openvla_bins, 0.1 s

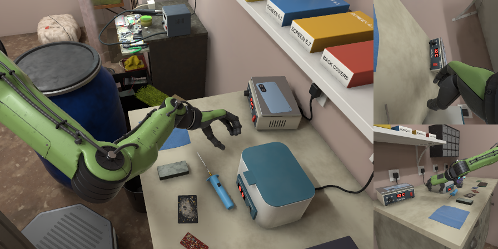R 125 43 892, 60 73 33, 59 -68 44, 46, tips 15 15 125, 21 76 126, 4 76 125, -12 77 122. Camera 728, 0 -70 -71

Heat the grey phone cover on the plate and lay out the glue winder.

121 138 118 124 137 137 106 128 124 129 128 131 129 128 128 128 128 128 128
